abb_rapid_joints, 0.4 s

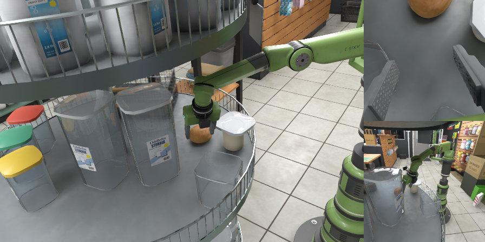R joints -4 86 19 -48 87 69, 613 -46 110, 7 -36 -93, -99 -11 -3, 74. Camera 700 801 716, -3 -84 -54, -99 10 -10
MoveAbsJ [-3.7,86.2,19.2,-47.8,87.0,68.5], vmax, fine, tool0;
g_MoveTo 74.0;

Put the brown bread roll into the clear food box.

MoveAbsJ [-0.9,86.5,19.6,-45.3,83.9,66.1], vmax, fine, tool0;
